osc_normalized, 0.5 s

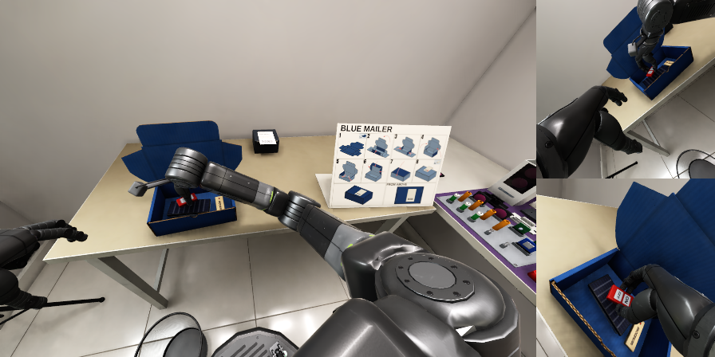R 558 -68 868, 1 0 -100, 100 1 1, 27, tips 15 27 124, 24 69 125, 6 69 125, -10 43 56, -22 42 51. L 410 166 977, 18 -11 -98, -83 52 -21, 86, tips 15 4 125, 24 -98 125, 6 -97 125, -10 -41 65, -21 -39 60. Base. Head -35 38. Camera 117 -46 1319, 58 -45 -68, -56 -82 6

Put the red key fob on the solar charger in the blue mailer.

[0.000, 0.001, -0.140, 0.000, 0.000, 0.000, 0.74, -0.010, -0.115, 0.040, 0.004, 0.060, 0.016, 0.000, 0.053, 0.018, 0.000, 0.000, 0.000, 0.000, 0.000, 0.000, -0.001, -0.002, 0.001, 0.000, 0.000, 0.000, -0.79, 0.000, 0.000, 0.000, 0.000, 0.000, 0.000, 0.000, 0.000, 0.000, 0.000, 0.000, 0.000, 0.000, 0.000, 0.000, 0.000, 0.000, 0.000, 0.000, 0.000]
